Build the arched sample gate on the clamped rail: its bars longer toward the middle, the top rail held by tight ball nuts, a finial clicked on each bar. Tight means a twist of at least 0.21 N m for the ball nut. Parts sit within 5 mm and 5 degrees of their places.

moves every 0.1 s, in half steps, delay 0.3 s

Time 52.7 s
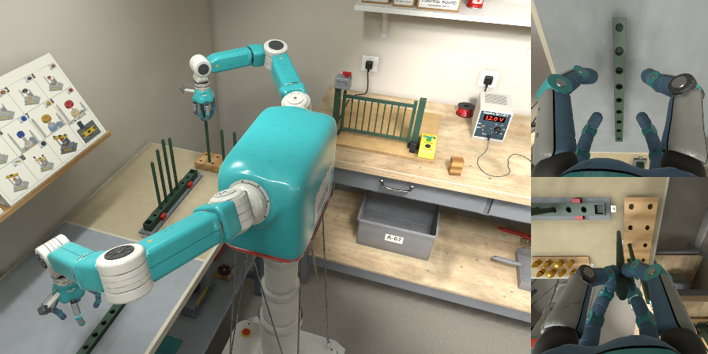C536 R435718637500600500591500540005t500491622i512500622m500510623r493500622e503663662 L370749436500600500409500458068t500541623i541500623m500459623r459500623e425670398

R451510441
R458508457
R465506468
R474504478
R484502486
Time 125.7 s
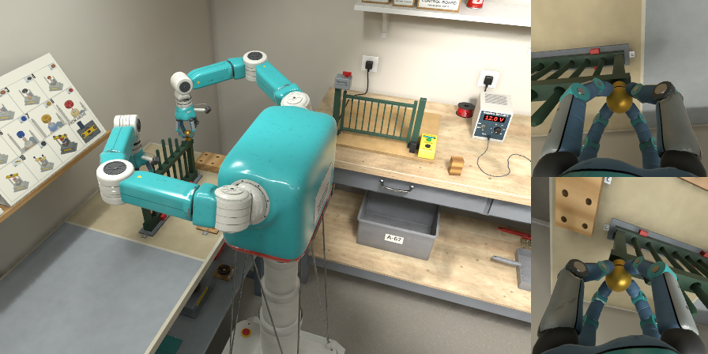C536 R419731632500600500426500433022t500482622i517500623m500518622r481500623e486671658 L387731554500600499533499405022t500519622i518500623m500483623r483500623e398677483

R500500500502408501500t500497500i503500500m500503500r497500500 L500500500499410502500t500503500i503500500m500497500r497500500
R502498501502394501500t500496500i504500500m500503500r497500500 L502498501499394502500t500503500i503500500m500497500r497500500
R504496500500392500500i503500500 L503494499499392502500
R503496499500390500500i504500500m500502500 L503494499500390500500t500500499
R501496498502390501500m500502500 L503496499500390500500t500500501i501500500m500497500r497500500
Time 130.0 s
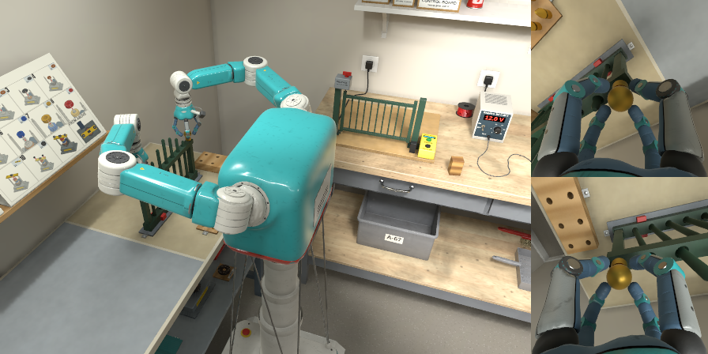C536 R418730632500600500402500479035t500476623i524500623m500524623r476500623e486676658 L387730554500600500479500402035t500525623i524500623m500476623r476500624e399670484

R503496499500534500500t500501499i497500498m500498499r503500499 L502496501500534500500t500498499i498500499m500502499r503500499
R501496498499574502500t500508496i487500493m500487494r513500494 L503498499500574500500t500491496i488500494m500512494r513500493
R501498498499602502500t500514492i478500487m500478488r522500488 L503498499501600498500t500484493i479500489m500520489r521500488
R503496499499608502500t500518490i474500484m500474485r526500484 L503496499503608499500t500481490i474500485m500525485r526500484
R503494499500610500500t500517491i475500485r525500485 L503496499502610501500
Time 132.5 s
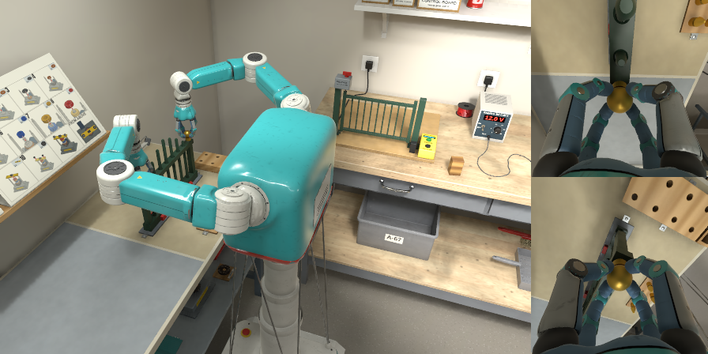C536 R418731632500600500568500427023t500482622i518500623m500519623r482500623e486673658 L387731554500600500594500534023t500519622i519500623m500483623r482500623e398677483

R503496499500610500500 L503496499500610500500
R503494499500610500500 L503496499501610498500
R503494499499608502500 L503494499501608498500
R503494499499580502500 L503494499500580500500
R503494499500538500500 L503496499500538500500
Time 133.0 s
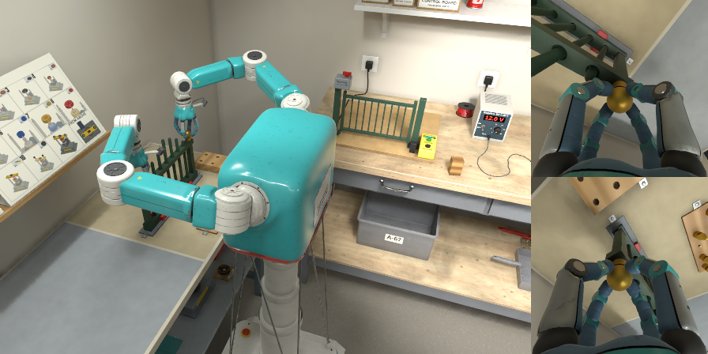C536 R418731632500600500474500403023t500482622i518500623m500519623r481500623e486671657 L387731554500600500578500438023t500519622i519500623m500483623r482500623e398678483

hold
Lt500483491i475501485m501524485r525501484
Li475501485m501524485r525501484
Li475501485m501524485r525501485
L503494499i475501485r525501485
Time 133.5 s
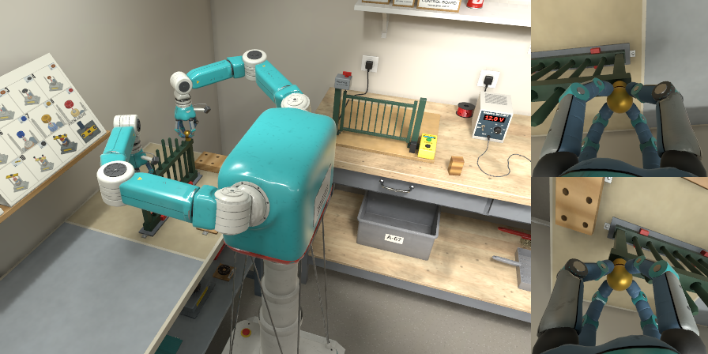C536 R418731632500600500426500433023t500482622i518500623m500519623r481500623e486670657 L387731554500600500532500405023t500519622i519500623m500483623r482500623e398679483

R503492499 L503492499i475501485r525501485
Li475501485r525501485
Li475502485r525502485
Li475502485m501524486r525502485
Li475502485m501524486r525502485
Rt500511494i482500491m500482490r518500490 Lt500488495i482501491m501518491r518501491
R503494499500498500500t500503499i495500498m500494498r506500498 L503494499502496501500t500496499i494500498m500505498r506500498
R503494499500484500500t500499500i501500500m500501500r499500500 L503494499500484500500t500501500i501500500m500499500r499500500
R503494497500446500500t500498500i502500500m500502500r498500500 L503496499499446502500t500502500i502500500m500498500r498500500
R503496499500410500500t500497500i503500500m500503500r497500500 L504496500499410502500t500503499i503500499m500497499r497500499
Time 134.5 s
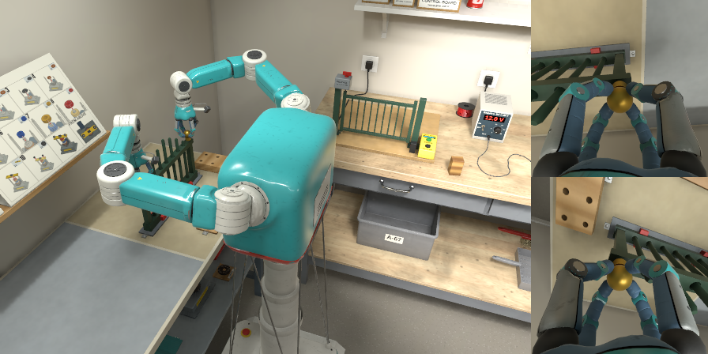C536 R418730632500600500426500432024t500482622i518500623m500519623r481500623e486670657 L387731554500600500533500406023t500520623i519500623m500483623r482500623e398678483

R504498500502394501500t500497500e500500500 L504496500499394502500t500503499
R503498499502390501500r498500500 L503496499500390500500
R503498499500390500500i503500500m500502500r498500500 L501498498500390500500t500499500i502500500r499500500
R503498499501390498500t500499500r498500500 L501498498499390502500t500499500
R503498499503390499500t500499500 L503498499499390502500m500497500r498500500
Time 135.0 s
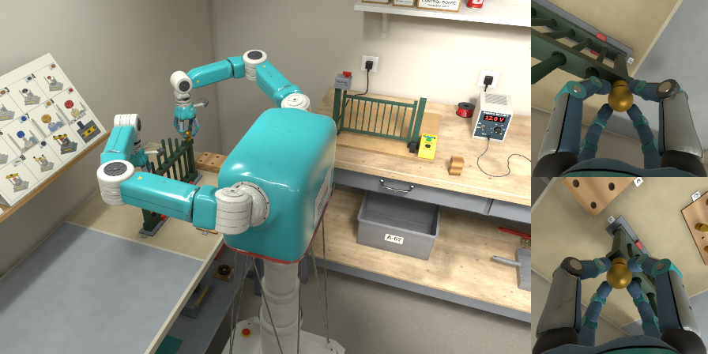C536 R419730632500600500485500401031t500477623i522500623m500522623r478500623e486670657 L387730554500600500585500447031t500524622i522500622m500479622r478500623e398678483

R503496499502392501500t500499500m500501500 L503496499500392500500t500501500
R503498499500390500500 L503498499500390500500i501500501m500497501
R502498501500390500500 L502498501499390502500t500501501
R500498500500390500500 L502498501499390502500r499500500
R501496498502390501500e498500499 L503496499500390500500
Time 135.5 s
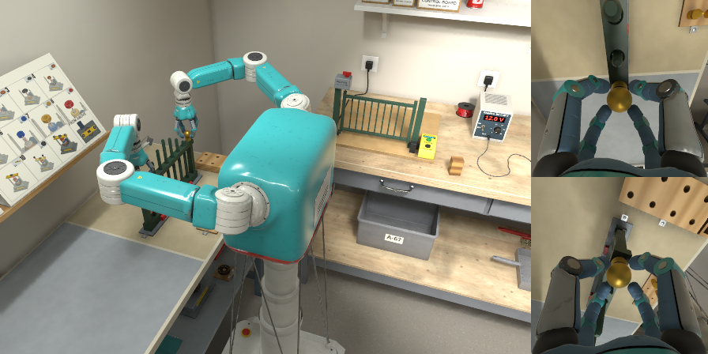C536 R419730632500600500576500435035t500476623i524500623m500524623r476500623e486672658 L387730554500600500590500544033t500524622i524500622m500477622r476500623e398677483

R503496499502390501500 L503496499500390500500
R503496499502392501500 L503496499499392502500
R503498499501390498500 L503496499499390502500
R503498499501390498500 L503496499499390502500
R503496499502390501500 L501498498500390500500
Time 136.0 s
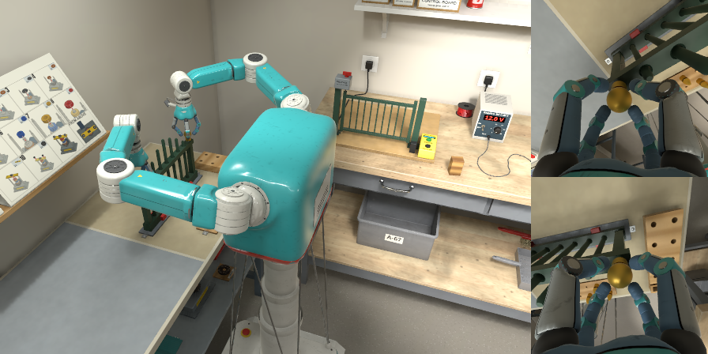C536 R419730632500600500595500531035t500476623i524500623m500524623r476500623e486673658 L387730554500600500509500600036t500524623i525500623m500475623r475500623e398676483

R502496501502390501500 L502498501500390500500
R502498501500392500500 L502496501500392500500
R501498498501390498500e500500500 L503496499499390502500
R503496499501390498500 L501498498497390501500
R503496499500390500500 L501498498500390500500
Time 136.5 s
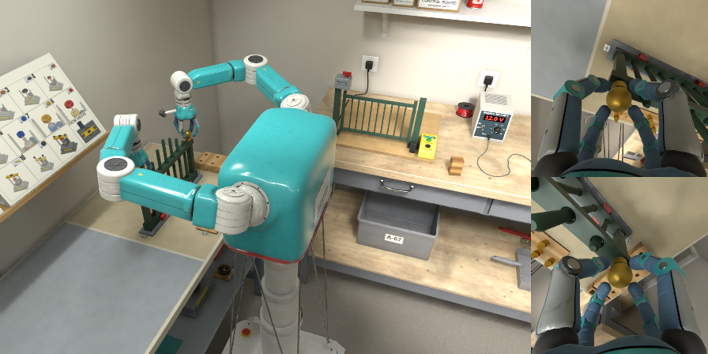C536 R419730632500600500513500599035t500476623i524500623m500524623r476500623e486676658 L387730554500600500414500552036t500524623i525500623m500475623r475500623e398674483

R503498499500390500500 L503498499500390500500
R502496501502392501500 L503496499499390502500
R501496498502390501500 L502496501499390502500
R503498499500390500500 L502496501500390500500
R503498499501390498500 L503496499500390500500
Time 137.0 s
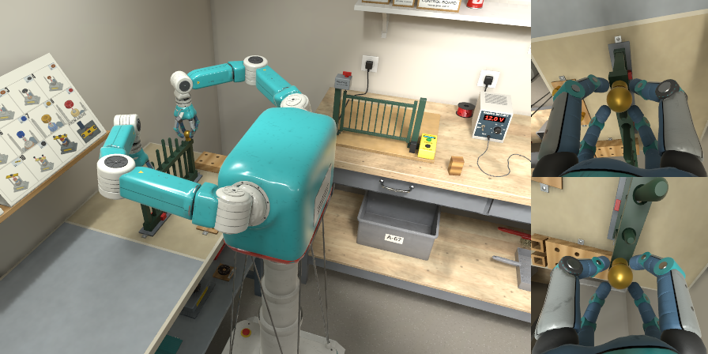C536 R419730632500600500430500571035t500476623i524500623m500524623r476500623e486676658 L387730554500600500407500463036t500524623i525500623m500475623r475500623e398673483

R502498501503400499500 L501498498497400501500
R500496500502438501500e502496501 L501498498500440500500
L503496499500480500500
R503496499 L503496499
hold
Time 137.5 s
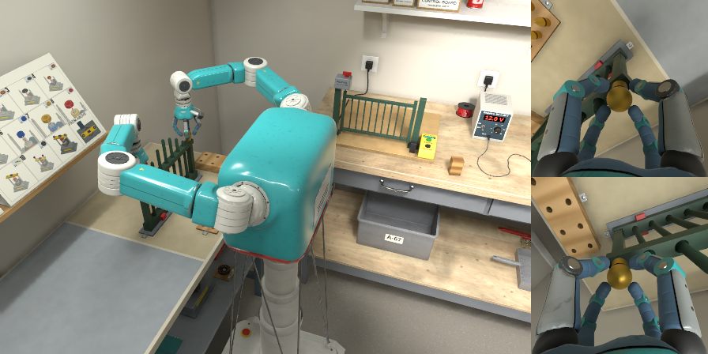C536 R419730632500600500401500484035t500476623i524500623m500524623r476500623e486677658 L387730554500600500476500403036t500524623i525500623m500475623r475500623e399670483

hold
hold
R503498499
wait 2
R500498500i499500500m500499500r501500500 Lt500498500i499500500m500501500
R500498500500502500500t500504500i495500500m500495500r506500500 L503498499500504500500t500494500i494500500m500505500r505500500
R503498499500506500500 L503498499500506500500
R503498499500508500500t500504500i495500500m500495500r506500500 L503498499500508500500t500494500i494500500m500506500
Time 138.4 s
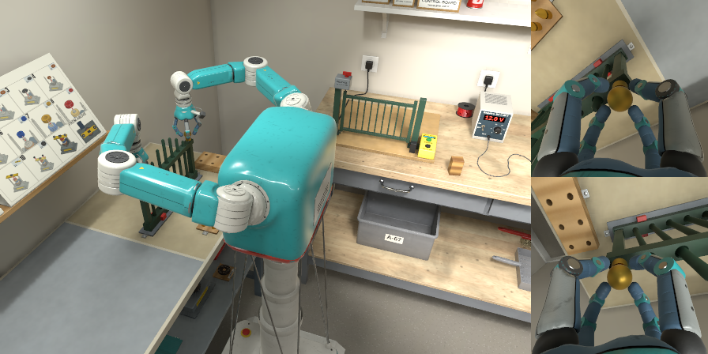C536 R419730632500600500402500481035t500476623i524500623m500524623r476500623e486677658 L387730554500600500479500402036t500524623i525500623m500475623r475500623e399670484

R503496499500516500500t500504501i495500500m500495500 L502496501500514500500t500500499i494500500m500506500r505500500
R503496499500550500500t500502500i499500500m500499500r501500499 L502496501502550501500i499500499m500501499r502500500
R503498499499586502500t500506497i490500495m500490495r512500494 L500498500502588501500t500491496i489500495m500511495r510500496
R503498499499604502500t500512493i480500489m500480489r522500488 L501498498501604498500t500484493i480500489m500519490r519500490
R502496501497608501500t500517490i474500484m500473484r527500484 L503496499501608498500t500480490i474500484m500525485r526500484
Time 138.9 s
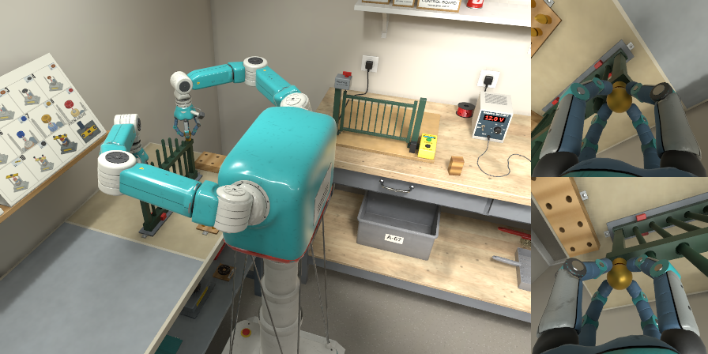C536 R419730632500600500401500488027t500480623i520500624m500520624r480500624e486677658 L387730554500600500472500404027t500520624i520500624m500479624r479500623e399670484

R502494501497610501500t500515491i475500485 L503496499500610500500i475500485
R503494499500610500500t500515492m500475485 L503496499500610500500
R503494499500608500500 L504494500502608501500
R501494498499610502500e500492500 L503494499503610499500m500524486
R503494499499610502500 L503494499501610498500
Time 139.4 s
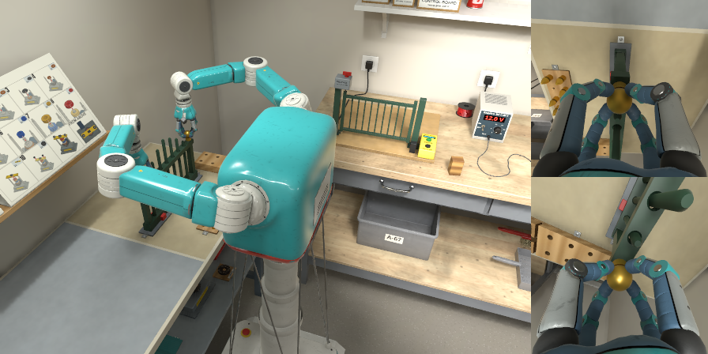C536 R419731632500600500438500578023t500482622i518500623m500519623r482500623e486677658 L387731554500600499403500474023t500518623i518500623m500482623r481500623e399673483

R503494499499610502500 L504496501500610500500
R503496499499608502500 L504496500502608501500
R503494499499610502500 L503496499503610499500
R503494499499610502500e499488497 L501496498501610498500
R503494499500608500500 L503494499501610498500
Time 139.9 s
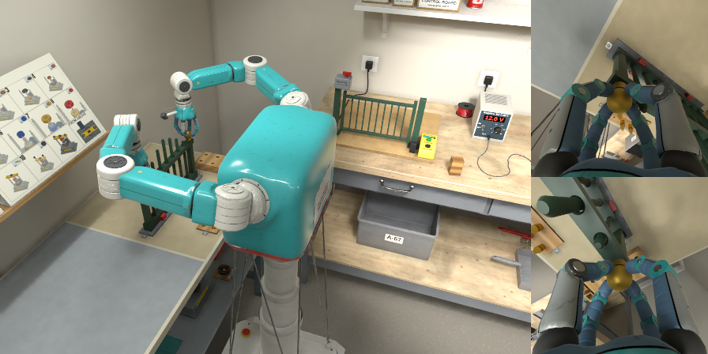C536 R419731632500600500524500597023t500482622i518500622m500519623r482500623e486676658 L387731554500600499420500560023t500518623i518500623m500482623r481500623e398673483

R503494499500610500500 L504494500501610498500
R501494498499610502500 L503496499501608498500
R503496499499608502500 L503496499501610498500
R504496500499610502500 L503496499503610499500
R503496499500610500500 L503496499503610499500i476501486m499524486r525501485
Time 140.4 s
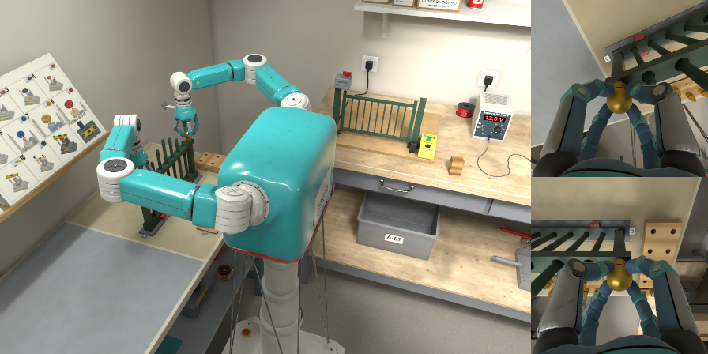C536 R418731632501600500595499531023t500482622i518500623m500519623r482500623e486674658 L387731554500600500509500600023t500518623i517500622m500482623r481500623e398676483

R503494499500608500500i476501486r525501486 L503494499500610500500
R503494499500608500500 L503494499500608500500
R503494499499610502500 L503496499501608498500
R503496499499610502500e499488497 L503496499501610498500
R503496499500610500500 L503496499500610500500
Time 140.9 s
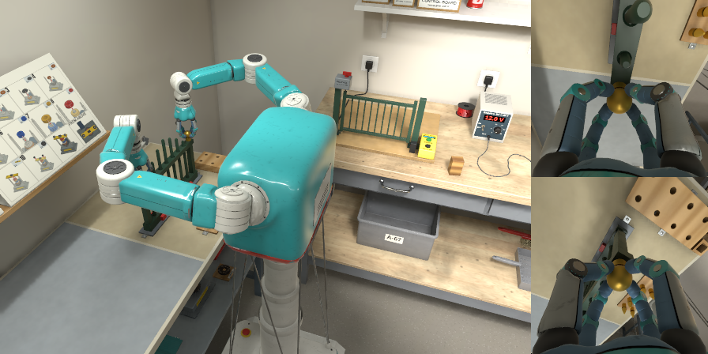C536 R418731632500600500577500436023t500482622i518500623m500518623r482500623e486674658 L387731554500600500590500544023t500518623i517500622m500482623r481500623e398677483

R503494499498608499500 L503494499500610500500
R503494499497608501500 L503496499501610498500
R503494499499610502500 L503496499501610498500i476501487m499524487r525501485
R503494497500602500500 L503496497500602500500i476501487m499524487r525501485
R501494498500564500500 L503496499500564500500i476501486m499524486r525501484
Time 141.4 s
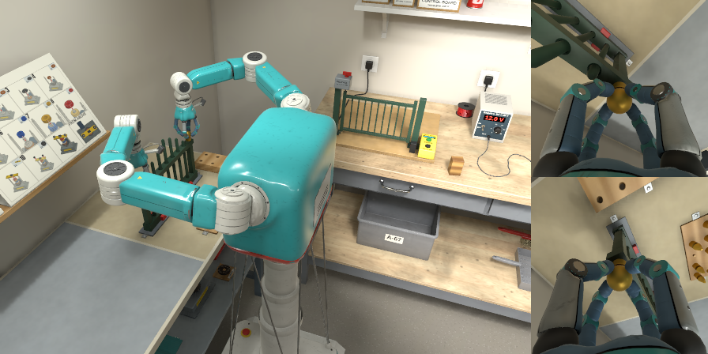C536 R418731632500600500487500401023t500482622i518500622m500518623r482500623e486672658 L387731554500600500585500448023t500518623i517500622m500482623r481500623e398678483

R501494498500524500500 L503496499500524500500i476501486m499524486r525501484
R503494499i476501486r525501486 Li476501486m499524486r525501484
Ri476501486r525501486 Li476501486m499524486r525501485
Ri476501486r525501486 Li476501486m499524486r525501485
Ri476501486r525501486 Li476501486m499524486r525501485
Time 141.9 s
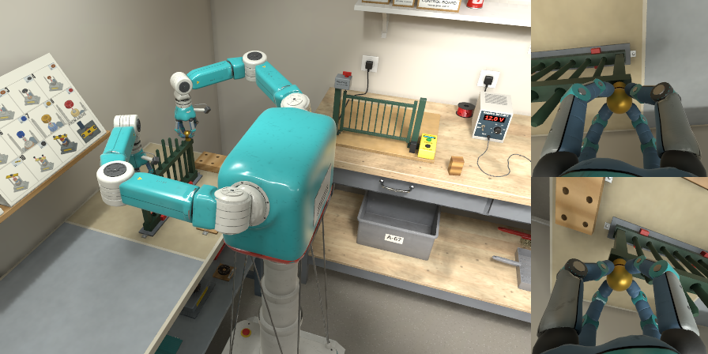C536 R418731632500600500426500432023t500482622i518500622m500518623r482500623e486671657 L387731554500600500532500405023t500518623i518500623m500482623r481500622e398678483

Ri476501486r525501486 Li476502486m499524486r525501484
R503494499i476502486m499475485r525502486 Li476502486m499524486r525502484
Ri476502486m499475485r525502486 Li476502486m499524486r525502484
Ri476502486m499475485r525502486 Li476502486m498524486r525502484
Ri476502486m499475485r525502486 Li476502486m498524486r525502484
Ri476502486m499475485r525502486 Li476502486m498524486r525502484
Rt500508496i487501494m500486493r513501494 Lt500491496i487501494m499513494r514501493
R503494499500496500500t500499500i499500500m500499500r501500500 L501494498500496500500t500499500i499500500m500501500r501500500
R503494499500470500500t500499500i501500500m500501500r499500500 L501496498499470502500t500501500i501500500m500499500r499500500
R503494499500430500500t500498500i502500500m500502500r498500500 L503496499499428502500t500502500i502500500m500498500r498500500
R503496499500402500500t500497499i503500499m500503499r497500499 L503496499499400502500t500503499i503500499m500497499r497500499
R503498499500392500500 L502496501499392502500t500503499i503500499m500497499r497500499
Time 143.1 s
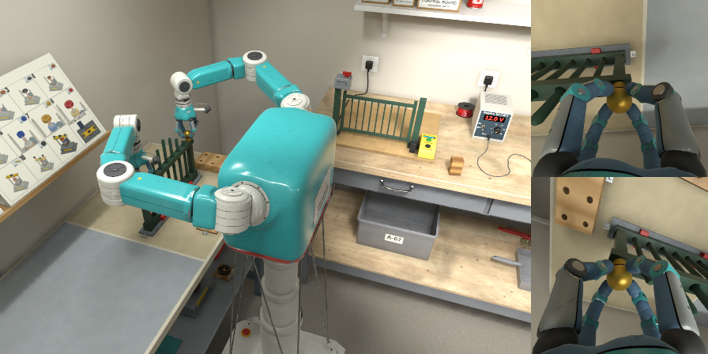C536 R419731632500600500429500429026t500481622i519500623m500520623r480500623e486671658 L387731554501600500536500407025t500519623i519500623m500480623r480500623e398678483

R503498499503390499500t500499500 L502498501500390500500i503500500r498500500
R503498499503390499500i502500500m500502500r498500500 L503498499500392500500t500502500i503500500m500498500
R503498499500390500500t500499501e498498499 L501498496499390502500m500499501
R501496498500390500500t500498501i502500501 L503496499499390502500m500499501
R503496499502390501500 L502496501499390502500r499500500
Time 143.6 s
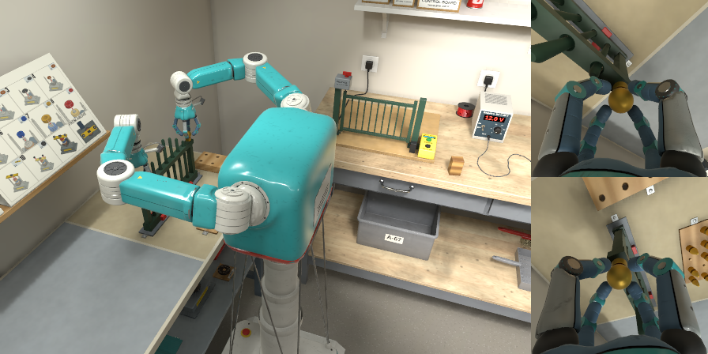C536 R419730632500600500513500401032t500478622i522500622m500523623r477500623e486673658 L387731554500600500596500473032t500523622i522500623m500477622r476500622e398678483

R503498499502390501500 L502498501500392500500t500501500
R502498501500390500500t500499500 L503498499500390500500
R503498499501390498500 L501496498499390502500
R503498499503390499500 L503496499499390502500
R503496499502390501500 L503498499499390502500
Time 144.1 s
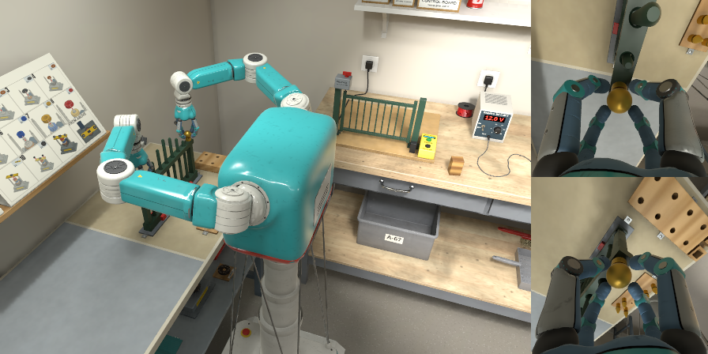C536 R419731632500600500595500469035t500476623i524500623m500524623r476500623e486674658 L387731554500600500567500575035t500524623i524500623m500476623r475500623e398677483

R503496499500392500500 L503498499499392502500
R502496501500390500500 L502496501499390502500
R500498500500390500500 L502496501500390500500
R501498498502390501500e500498500 L503496499500390500500
R503496499502390501500 L501496498499390502500
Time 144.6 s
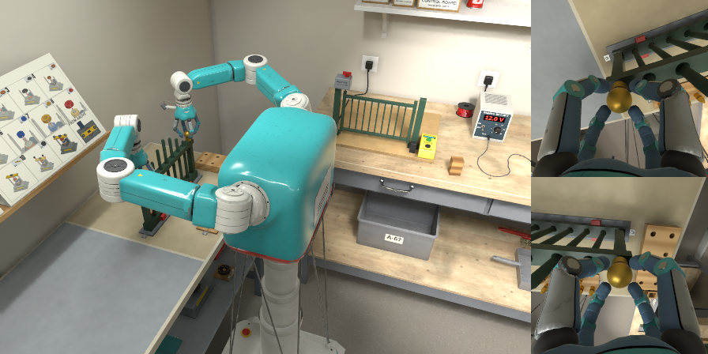C536 R419730632500600500582500557035t500476623i524500623m500524623r476500623e486675658 L387731554500600500482500598035t500525623i524500623m500476623r475500623e398675483

R503496499500390500500 L503496499499390502500
R503498499501390498500 L503498499499390502500
R502498501503390499500 L502498501500390500500
R502496501502392501500 L503498499500390500500
R503496499500392500500 L503496499499390502500
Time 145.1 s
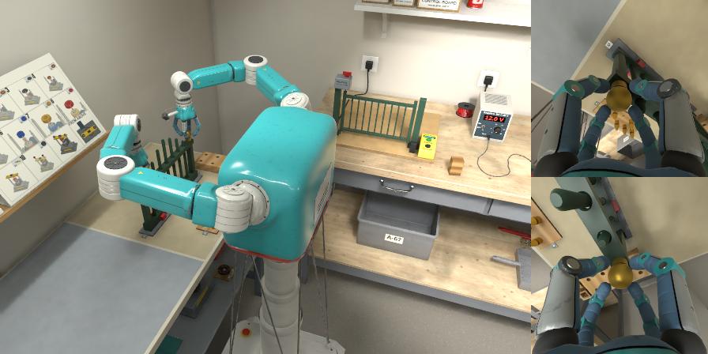C536 R419731632500600500494500600035t500476623i524500623m500524623r476500623e486676658 L387730554500600500406500535035t500525623i524500623m500476623r475500623e398674483

R503496499501390498500 L503496499499390502500
R503498499503390499500 L502498501500392500500
R501498498502390501500 L501498498500392500500
R501496498500390500500 L503496499499390502500
R503496499500416500500e502498501 L503496499499414502500
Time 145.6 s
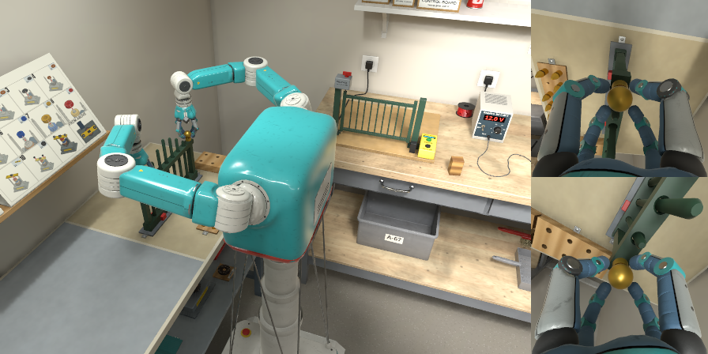C536 R419730632500600500412500547035t500476623i524500623m500524623r476500623e486677658 L387731554500600500421500439035t500525623i524500623m500476623r475500623e399672483

R503498499500460500500 L502498501500458500500
R502498501500488500500
hold
L503496499
R503496499500504500500t500504501i495500500m500496501r504500501 L503496499500502500500t500496500i496500500m500505500r504500500
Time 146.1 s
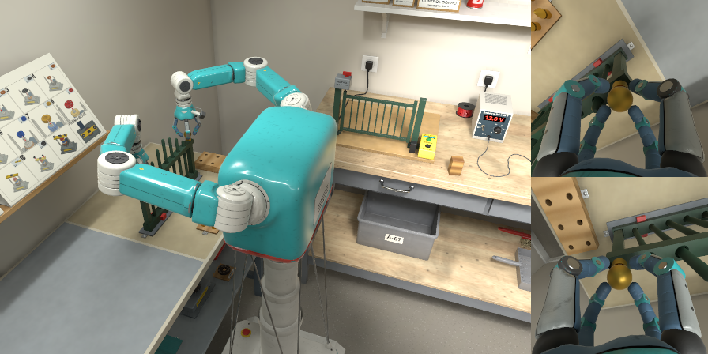C536 R419731632500600500402500480035t500476623i524500623m500524623r476500623e486677658 L387731554500600500479500402035t500525623i524500623m500476623r475500623e399670483

R501496498500506500500 L501496498500506500500
R501496498500508500500t500505500i494500500m500496500r505500500 L501496498500508500500m500505500
R503498499500508500500t500506500i494500500m500494500r506500500 L503498499500508500500t500496501i496500501m500505500r504500501
R503498499500530500500t500506500i499500500m500496500r502500500 L503498499500530500500t500500501i496500501m500505500r504500501
R503498499500570500500t500504498i493500497m500493497r507500497 L503498499500570500500t500501500i501500500m500500499r505500500
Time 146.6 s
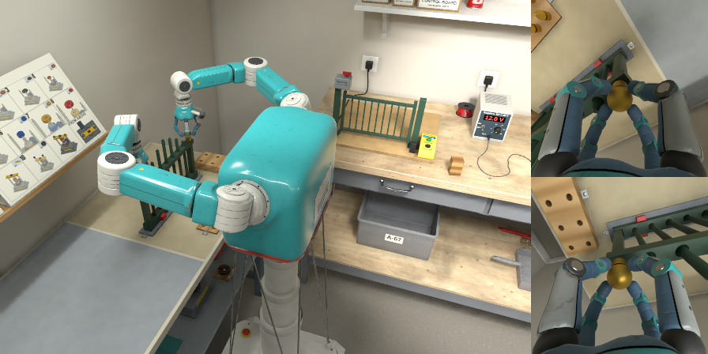C536 R419730632500600500402500482029t500479624i521500623m500522624r479500624e486677658 L387731554500600500476500403029t500522623i521500623m500479623r478500623e399670483

R503498499500598500500t500510494i483500491m500483491r517500491 L502498501501598498500t500495498i495500498m500506498r506500498
R501496498499608502500t500516490i475500485m500474484r525500485 L502498501501608498500t500487494i484500492m500515492r515500492
R501496498499610502500t500517490i474500484m500474484r526500484 L503496499500610500500t500481491i475500486m500523487r522500487
R503494499499608502500e502492501 L503496499502610501500t500480490i472500484m500525485r524500485
R503494499500608500500r525500485 L503496499503610499500t500481490i473500484r523500486
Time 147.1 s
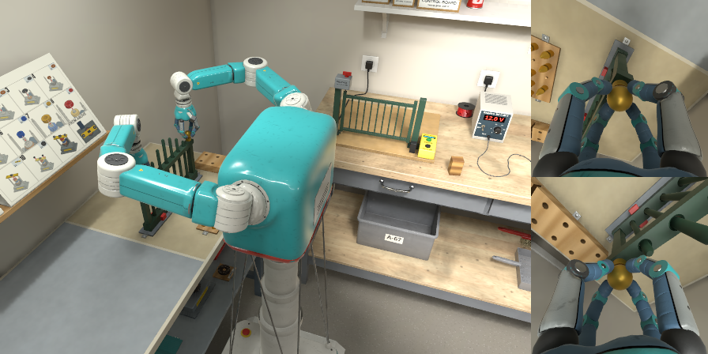C536 R419731632500600500407500538024t500482623i519500623m500520623r481500623e486677658 L387731554501600500428500430025t500521623i521500624m500482623r481500624e399672483

R502494501500610500500 L503496499500608500500
R503496499499610502500 L503496499500608500500
R503494499499610502500 L503496499501610498500m501524486
R503494499497608501500e499488497 L503496499501610498500
R503494499497608501500 L503496499503610499500
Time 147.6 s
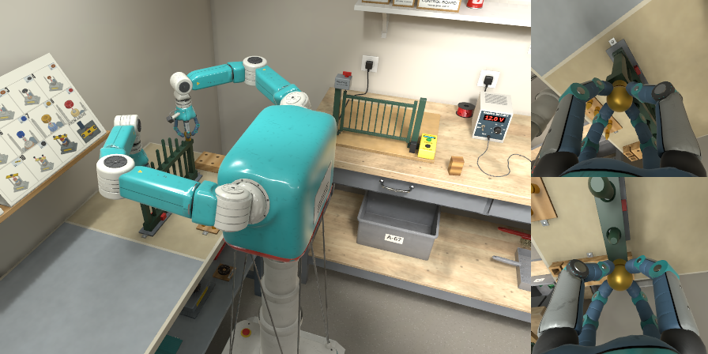C536 R418731632500600500483500599023t500483622i518500623m500519623r481500623e486676658 L387731554500600499403500524023t500519623i519500623m500483622r483500623e398673483

R503494499500610500500 L501494498503610499500
R503494499500610500500 L500496500500608500500
R503494499499610502500 L503496499500608500500
R503494499499610502500 L504496500501610498500i473501484m501524486r523501486
R503494499500608500500 L503496499501610498500i473501484m501524486r523501486
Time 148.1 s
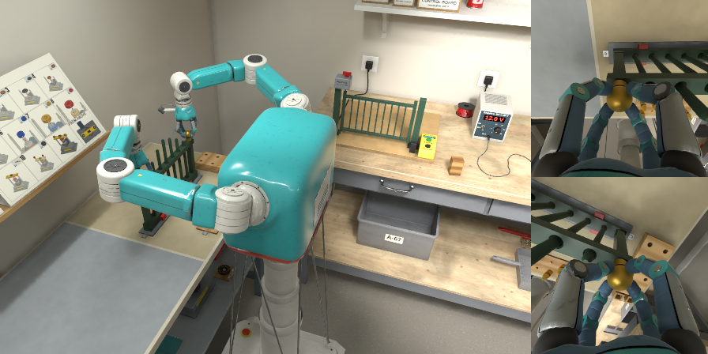C536 R419731632500600500575500566023t500483622i518500623m500519623r481500623e486675658 L387731554500600500470500595023t500519623i519500623m500483622r483500623e398675483

R503496499500608500500 L503496499503608499500i473501484m502524486r523501486
R503496499499608502500 L503496499503608499500i473501484m502524486r523501486
R503494499499610502500 L503496499500610500500i473501484m502524487r523501487
R503494499499610502500 L504496500500610500500i473501484m502524487r523501487
R501494498499610502500 L504496500501610498500i473501484m502524487r523501487
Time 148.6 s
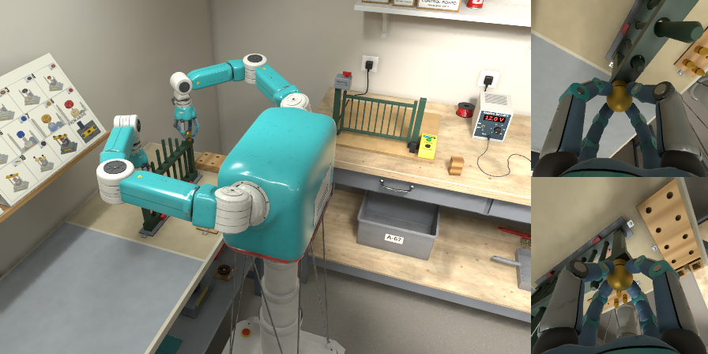C536 R419731632500600500593500462023t500483622i518500623m500519623r482500623e486674658 L387731554500600500572500569023t500519623i519500623m500483622r483500623e398677483

R501494496498610499500e497488497 L503496499501610498500i473501484m502524486r523501486
R501496496498610499500 L502496501501610498500i473501484m502524486r523501486
R503496499499610502500i475501485r525501486 L502496501501610498500i473501484m502524486r523501486
R503494499499608502500i475501485r525501486 L504496500503608499500i473501484m502523486r523501486
R503494499499610502500i475501485r525501485 L504496500502610501500i473501484m503523487r523502486
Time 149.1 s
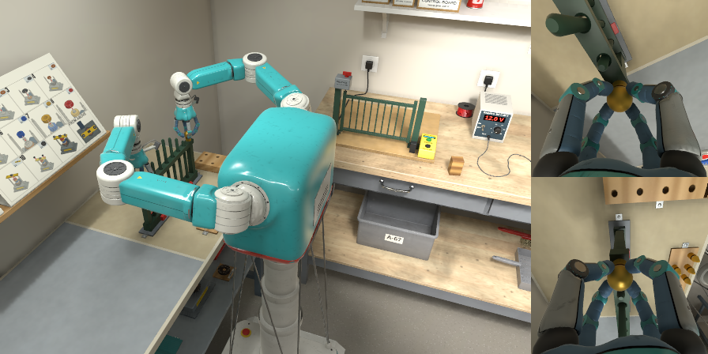C536 R419731632501600500526500403023t500483622i518500623m500519623r482500623e486673658 L387731554500600500599500485023t500519623i519500623m500483623r483500623e398678483

R501494498500610500500i475501485r525501485 L503496499500610500500i473502484m503523487r523502486
R503494499500584500500i475501485r525501485 L503496499500586500500i473502484m503523487r523502486
R503496499500542500500i475501485r525501485 L503496499500542500500i473502484m503523487r523502487
Ri475501485r525501485 Li473502484m503523487r523502487
Ri475501485r525501485 Li473502484m503523487r523502486
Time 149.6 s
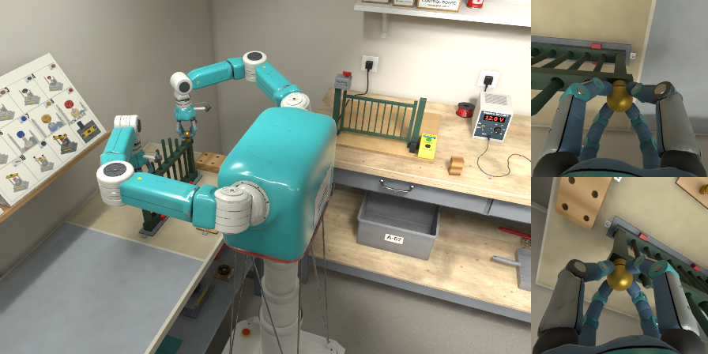C536 R418731632500600500433500426023t500483622i518500623m500519623r481500623e486672658 L387731554500600500541500409023t500519623i519500623m500483623r483500623e398678483

Ri475502486r525502486 L501496498500500500500i473502484m503523487r523502486
Ri475502486r525502486 Li473502484m503523487r523502487
Ri475502486r525502486 Lt501481490i473502484m503523487r523502487
R503494499t500508496i487501494m500486494r513501494 L503496499500498500500t500490495i486501493m502512494r512501494
R503494499499496502500t500501500i499500500m500499500r501500500 L503496499500496500500t500501500i499500500m500501500r501500500
R503494499500470500500t500499500i501500500m500501500r499500500 L503496499500470500500t500501500i501500500m500499500r499500500
R503496499500428500500t500498500i502500500m500502500r498500500 L503496499499428502500t500502500i502500500m500497500r497500500
R503496499500400500500t500497499i503500499m500503499r497500499 L503496499499400502500t500503500i503500500m500497500r497500500
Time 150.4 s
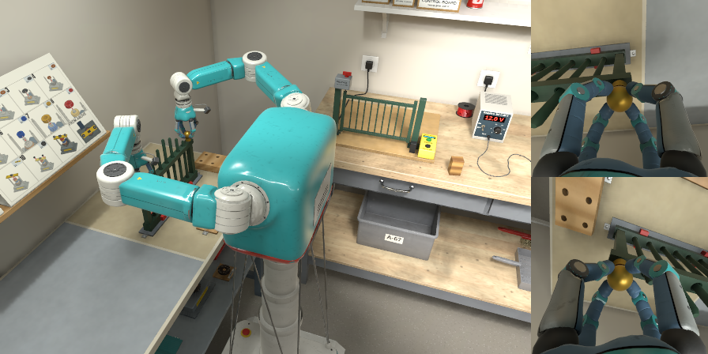C536 R419731632501600500426500433023t500483623i518500623m500519623r481500623e486672658 L387731554500600500531500405023t500520623i519500623m500483623r483500623e398678483

R503496499502392501500t500497499i503500499r497500499 L503496499500392500500m500497500r497500500
R503496499502390501500t500497500i503500500 L503498499500390500500i502500500
R503498499503390499500r498500500e498500499 L503498499499390502500
R503498499501390498500t500498501 L502496501499390502500m500498500r498500500
R503498499500390500500i501500500m500501500 L502496501500390500500i501500500m500498500
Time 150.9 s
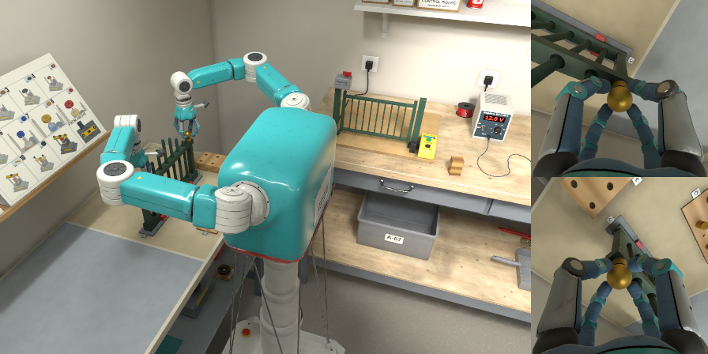C536 R419731632500600500482500402031t500479622i522500623m500523623r478500623e486673658 L387731554500600500583500444031t500524623i523500624m500479623r479500623e398678483

R503498499500390500500 L503498499500390500500m500498500r498500500
R502496501502390501500i501500500 L501498498499390502500
R500496500502390501500 L501496498499390502500m500499500
R503498499502390501500 L503496499499390502500
R503498499501390498500 L503496499500390500500
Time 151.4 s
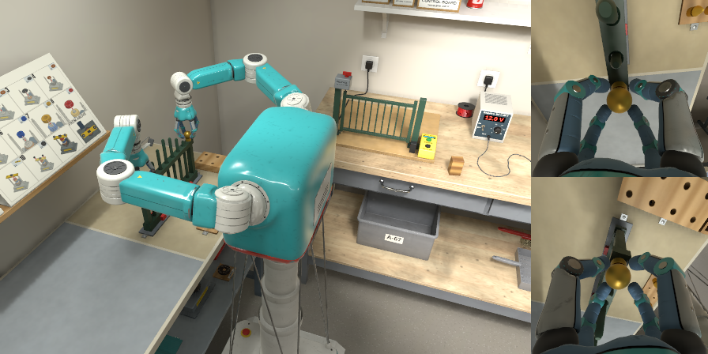C536 R419731632500600500575499433035t500476623i524500623m500524623r476500623e486674658 L387731554500600500591500541034t500524623i524500624m500476623r476500623e398677483

R503498499501390498500e502500501 L503498499500390500500
R501496498500390500500 L502498501499390502500
R502496501502390501500 L502498501499390502500
R504498501502390501500 L503496499499392502500
R503496499500390500500 L503496499500392500500
